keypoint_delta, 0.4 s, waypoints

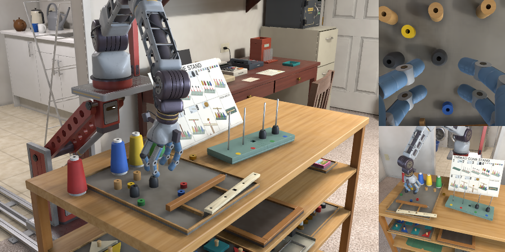R -85 490 1095, -16 98 14, 67 0 74, 39, tips 19 -28 147, 18 27 147, -18 28 147, -18 -27 147. Base. Camera 564, 0 32 95, 100 0 0

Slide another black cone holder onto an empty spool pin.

R496548499503499503496499496t500500500i500501499m500500500r500500500 B500500500
